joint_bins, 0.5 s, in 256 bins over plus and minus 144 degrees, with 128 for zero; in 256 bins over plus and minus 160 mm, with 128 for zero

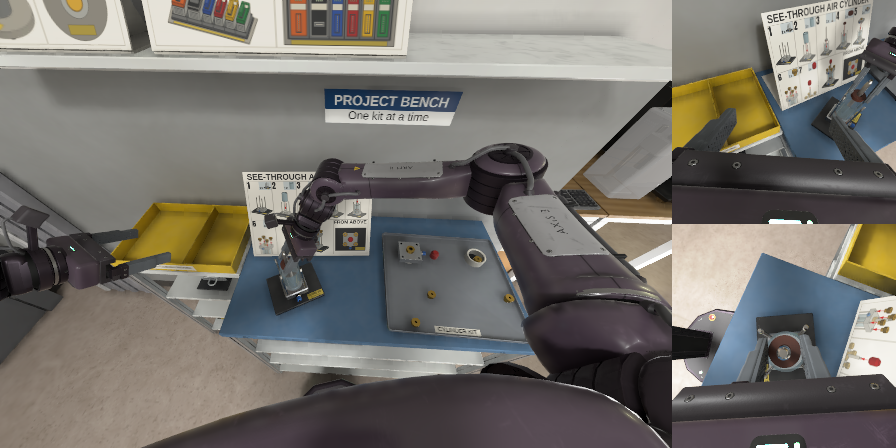R joints 88 22 -102 90 -52 15 -123, 469 62 168, -11 49 -87, 97 23 1, 37. L joints 87 105 -92 121 -34 20 -107, 477 332 309, 61 -54 -57, -67 -75 0, 110. Torso joints 846. Base. Camera 132 -12 703, 64 -12 -76, -19 -98 0

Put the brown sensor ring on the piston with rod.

127 127 127 127 129 127 127 120 128 128 128 128 128 128 128 255 128 128 128 128
